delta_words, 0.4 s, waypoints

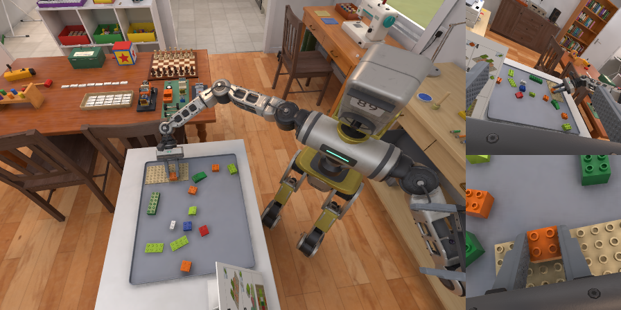R -254 831 531, 10 71 -70, -99 1 -13, 30. L 389 439 137, -99 7 14, 11 -32 94, 110. Base. Camera 869, 1 79 61, 100 -2 0

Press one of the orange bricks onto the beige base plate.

R down 16 tipaway 1 tipleft 1 close 10 B500500500
